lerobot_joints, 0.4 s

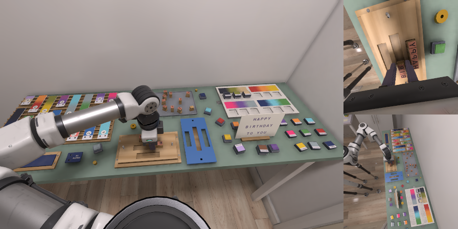R joints -64 97 92 134 86 84 28, 585 -18 43, 0 0 -100, 99 -14 0, 25. Torso joints 581. Base. Head -13 48. Camera 247 -17 571, 65 -15 -74, -22 -98 0
{"j1.pos": -64.2, "j2.pos": 96.9, "j3.pos": 92.0, "j4.pos": 134.2, "j5.pos": 86.5, "j6.pos": 83.6, "j7.pos": 28.3, "grip.pos": 23, "t1.pos": 581.0, "forward.pos": 0.0, "left.pos": 0.0, "turn_left.pos": 0.0, "pan.pos": -12.7, "tilt.pos": 47.9}

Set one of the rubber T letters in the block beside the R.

{"j1.pos": -62.7, "j2.pos": 98.7, "j3.pos": 89.3, "j4.pos": 131.9, "j5.pos": 83.4, "j6.pos": 85.0, "j7.pos": 25.3, "grip.pos": 23, "t1.pos": 581.0, "forward.pos": -0.2, "left.pos": -0.1, "turn_left.pos": 0.0, "pan.pos": -12.7, "tilt.pos": 47.9}
